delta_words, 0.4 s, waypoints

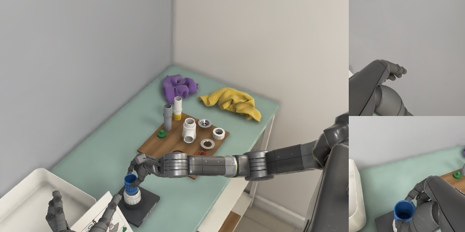R -124 998 809, -54 83 -13, -25 -1 97, 23, tips 15 21 124, 15 73 125, 6 45 63, -10 43 56, -22 42 51. L -161 621 452, 2 -17 98, 100 1 -2, 96, tips 15 12 123, 21 -106 124, 4 -106 125, -13 -107 122, -28 -104 102. Base. Camera 1142, 1 66 75, 100 -2 0

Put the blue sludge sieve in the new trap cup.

R right 2 down 12 tipaway 1 close 15t501510498i501490498m500499500r500500501l501499501
